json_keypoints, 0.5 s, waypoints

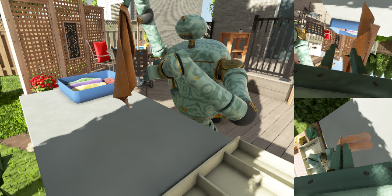R 560 -32 1309, 50 21 -84, -14 -94 -32, 4. L 532 89 1036, -18 -89 -42, 98 -20 1, 34. Base. Camera 975 620 1232, -58 -72 -39, -78 62 1
{"right": {"points": [500.6, -57.2, 1410.5, 562.0, -21.3, 1313.2, 558.6, -43.4, 1305.7]}, "left": {"points": [553.8, 195.4, 1086.2, 558.2, 83.3, 1035.9, 505.5, 94.3, 1035.6]}, "base": [0.0, 0.0, 0.000]}

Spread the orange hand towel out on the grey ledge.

{"right": {"points": [500.3, -57.2, 1410.8, 561.8, -21.8, 1313.3, 558.5, -43.1, 1306.1]}, "left": {"points": [553.7, 195.4, 1086.2, 558.2, 83.3, 1035.9, 505.5, 94.3, 1035.6]}, "base": [0.0, -0.1, 0.000]}
